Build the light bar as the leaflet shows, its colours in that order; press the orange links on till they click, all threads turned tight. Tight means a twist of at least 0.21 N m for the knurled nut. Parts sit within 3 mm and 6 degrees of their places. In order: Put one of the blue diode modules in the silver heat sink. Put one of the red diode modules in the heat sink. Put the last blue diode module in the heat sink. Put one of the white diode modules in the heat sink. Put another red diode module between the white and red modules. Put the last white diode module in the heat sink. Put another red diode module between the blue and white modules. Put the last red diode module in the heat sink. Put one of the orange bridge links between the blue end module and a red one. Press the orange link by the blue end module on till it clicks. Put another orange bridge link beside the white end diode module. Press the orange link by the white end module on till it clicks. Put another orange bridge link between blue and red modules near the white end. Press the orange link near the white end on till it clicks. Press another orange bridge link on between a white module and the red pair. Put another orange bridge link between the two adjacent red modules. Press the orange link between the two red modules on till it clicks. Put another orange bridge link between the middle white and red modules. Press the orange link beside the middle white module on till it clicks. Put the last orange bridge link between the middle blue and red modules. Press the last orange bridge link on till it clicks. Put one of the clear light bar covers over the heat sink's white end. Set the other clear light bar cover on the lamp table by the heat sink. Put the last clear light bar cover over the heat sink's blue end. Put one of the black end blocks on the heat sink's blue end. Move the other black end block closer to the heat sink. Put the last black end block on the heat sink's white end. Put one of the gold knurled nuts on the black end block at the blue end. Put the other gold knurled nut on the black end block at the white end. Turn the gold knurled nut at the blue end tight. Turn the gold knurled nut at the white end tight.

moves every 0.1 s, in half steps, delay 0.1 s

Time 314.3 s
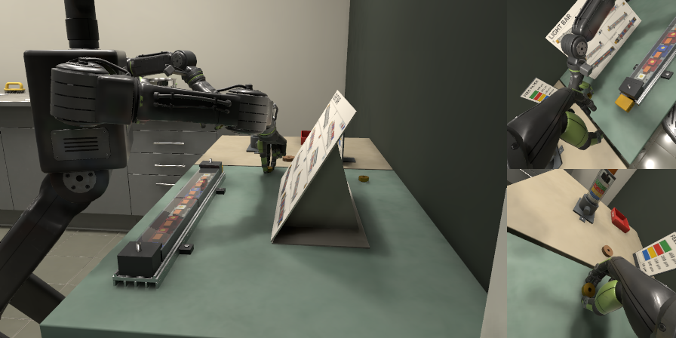C515 R510585562500600500535500594025t515526625i524565625m506566626r490540567l478539560e496528463 L466554573500600500411500545039t515481625i524426626m506426625r490460567l479461560e376513612

Rt500506499i500499500m500497499r500500499e496512505
Rt501512498i499498499m500494498r500500497l501500497
Rt501512497
Rt501512497i499495498m500494498r500500497
Rt501513497i499493498m500493498r500500497l501500497
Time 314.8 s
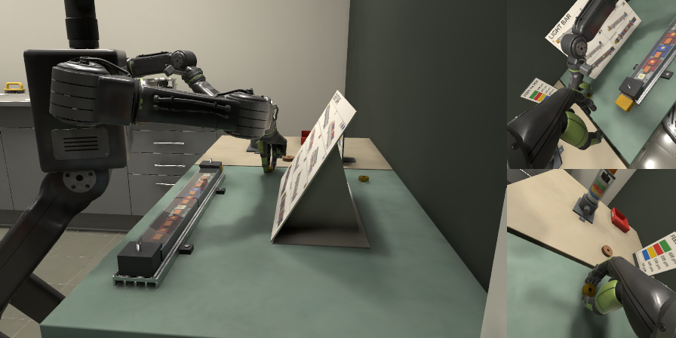C515 R510585562500600500535500594022t515528624i524564625m506565625r490540565l479539558e495530463 L466554573500600500411500545039t515481625i524426626m506426625r490460567l479461560e376513612

Rt501513496m500492497r500500497
Rr500500497
Rr500500497l500500498
Rl500500498
R497496497r500501497l500501498
